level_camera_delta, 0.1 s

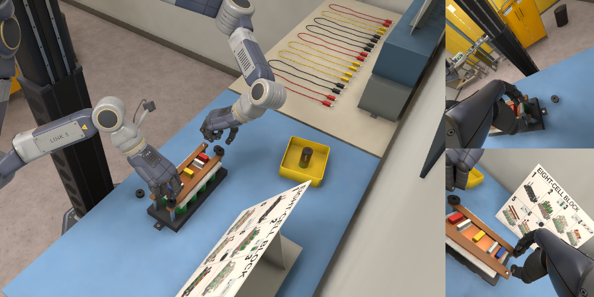R -111 750 555, 0 100 0, 88 0 -48, 31, tips 15 24 124, 24 70 125, 6 70 125, -10 40 66, -21 39 60. L 31 748 736, 0 100 1, 95 1 -31, 31, tips 16 -23 124, 24 -70 125, 6 -70 125, -10 -40 66, -21 -39 60. Base. Camera 889, 4 73 68, 100 -5 0

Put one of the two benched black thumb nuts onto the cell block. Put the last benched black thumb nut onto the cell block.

R487499512501445500500t500499500i500501500m500500500r500500500l500500500 L499500515500472500501t501499500i500500500m500500500r500500500l500500500 B500500500
